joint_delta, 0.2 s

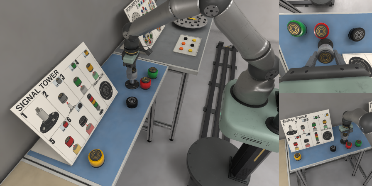R joints -27 42 -30 92 25 53 163, 600 57 84, 0 0 -100, -7 100 0, 54. Torso joints 490. Camera 282 805 736, 25 -67 -70, -93 -36 1

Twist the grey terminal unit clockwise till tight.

R510496515500487497447515
